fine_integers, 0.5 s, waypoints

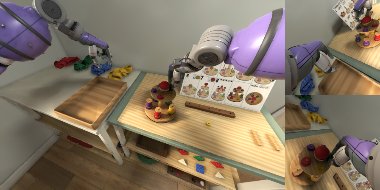R 567 18 169, 2 1 -100, 87 50 2, 7, tips 16 32 124, 16 63 125, 7 45 64, -11 42 58. L 535 344 231, 0 -1 -100, -86 51 0, 18, tips 15 -24 124, 15 -70 125, 6 -43 74, -10 -40 66. Base. Head 20 43. Camera 191 28 436, 69 24 -68, 33 -94 0
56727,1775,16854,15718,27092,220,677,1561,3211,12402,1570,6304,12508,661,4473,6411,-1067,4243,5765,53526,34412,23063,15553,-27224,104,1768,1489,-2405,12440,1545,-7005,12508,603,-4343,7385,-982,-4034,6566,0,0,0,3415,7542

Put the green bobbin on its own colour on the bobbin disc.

56729,1751,15887,15721,27090,211,0,1621,3817,12250,1641,5752,12358,659,4475,6403,-1070,4246,5757,53524,34406,23064,15553,-27224,103,1713,1508,-2435,12440,1534,-6968,12501,582,-4291,7323,-974,-4041,6541,-1,-17,0,3407,7537
